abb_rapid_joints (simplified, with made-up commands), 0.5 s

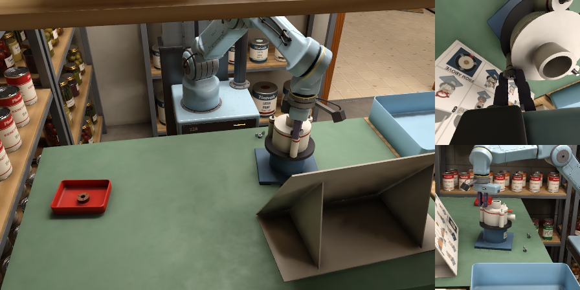R joints -18 41 -7 58 -25 98 103, 659 158 164, 0 -1 -100, -86 52 0, 13. Torso joints 423. Base. Camera 1390 -173 721, -78 14 -61, 17 98 1
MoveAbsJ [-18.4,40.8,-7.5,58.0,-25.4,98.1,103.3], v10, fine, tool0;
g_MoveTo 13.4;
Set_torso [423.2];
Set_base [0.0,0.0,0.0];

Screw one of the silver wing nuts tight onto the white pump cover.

MoveAbsJ [-18.5,40.7,-7.8,58.0,-25.3,98.3,104.4], v10, fine, tool0;
g_MoveTo 23.6;
